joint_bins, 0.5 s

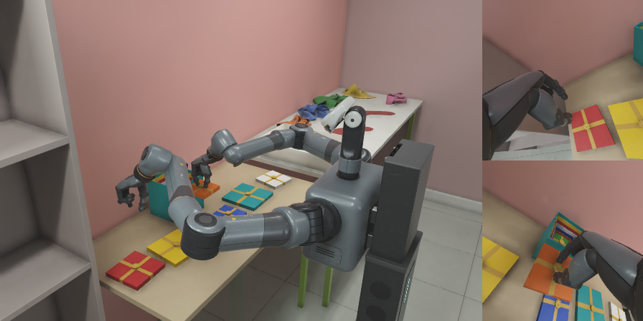R joints 83 44 -68 106 56 -91 87, 611 -12 948, 0 0 -100, 99 -17 0, 10, tips 16 26 124, 25 61 126, 6 44 69, -13 41 61. L joints 75 83 -62 108 70 -74 60, 641 302 993, 0 0 -100, -97 -23 0, 17, tips 16 -23 123, 26 -69 125, 6 -44 74, -13 -40 66. Torso joints 518. Base. Camera -288 1114 1698, 49 -77 -42, -84 -54 1

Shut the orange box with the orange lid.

141 101 124 32 134 169 66 0 128 128 128 128 128 128 128 128 128 128 128 128 127 128 127 129 127 129 129 45 128 128 128 128 128 128 128 128 128 128 128 128 131 128 128 128
